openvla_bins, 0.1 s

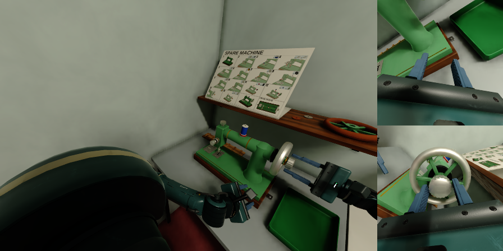R 373 139 454, -66 -37 66, 38 -91 -13, 50. L 226 270 488, 74 15 65, 20 88 -43, 50. Base. Head 50 29. Camera 1357, 0 -87 -48

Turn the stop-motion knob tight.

128 129 128 134 129 122 87 128 128 128 128 128 128 115 128 128 128 128 128
